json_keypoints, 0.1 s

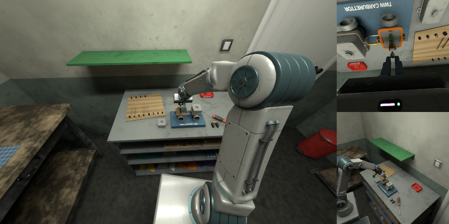R 580 153 165, 49 9 -87, -18 98 0, 10. Camera 3 161 672, 69 9 -72, 13 -99 0
{"arm": {"points": [521.5, 141.5, 269.3, 583.2, 138.1, 165.3, 577.6, 167.6, 165.4]}}

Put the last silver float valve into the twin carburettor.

{"arm": {"points": [522.4, 142.1, 267.1, 582.6, 143.5, 162.9, 578.9, 163.2, 162.9]}}
